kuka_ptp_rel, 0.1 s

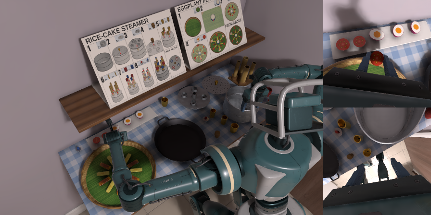R joints 117 47 -96 125 113 -91 -100, 335 -154 187, 0 0 -100, -4 -100 0, 76. L joints 65 90 -75 94 -85 43 -9, 489 518 60, 59 -11 -80, -18 -98 0, 36. Torso joints 267. Base. Camera -276 567 1090, 63 -24 -74, -36 -93 0

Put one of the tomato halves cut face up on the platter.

L: PTP_REL {A1 -0.66, A2 1.63, A3 -0.51, A4 -1.85, A5 4.29, A6 -0.27, A7 -6.06}
L: GRIP(33.7)
